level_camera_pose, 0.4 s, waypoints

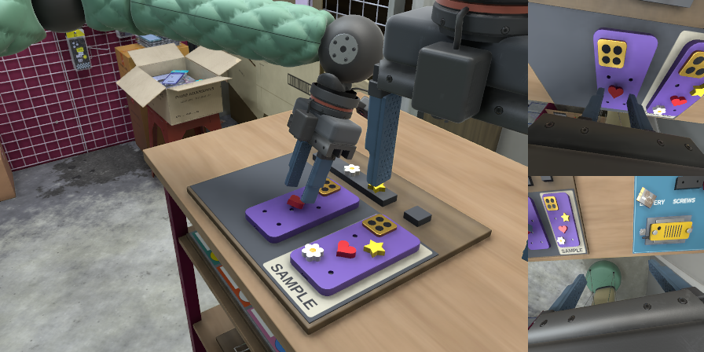R 125 182 259, 0 100 0, 65 0 -76, 110. L 45 366 564, -32 94 -15, 42 0 -91, 41. Camera 426, -2 52 85, 100 3 0
R531546315500600500565500424110 L511591391468594485542500409041

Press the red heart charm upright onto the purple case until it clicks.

L510595391467593485542500409041
